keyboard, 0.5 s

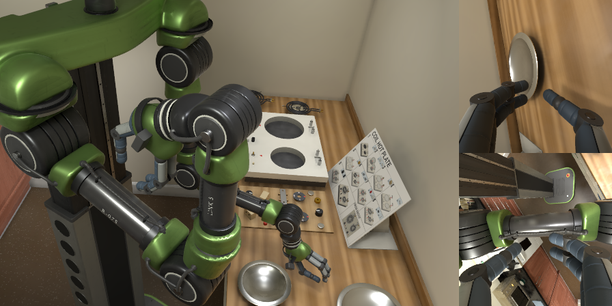R -130 452 521, -40 88 24, 75 47 -47, 40, tips 0 -29 145, 12 28 146, -12 28 146. L 367 1111 789, 70 57 -42, -49 82 29, 21, tips 0 20 145, 12 -18 146, -12 -18 146. Base. Camera 2049, 4 62 79, 100 -6 0

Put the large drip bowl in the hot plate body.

L> d18 f10 s9
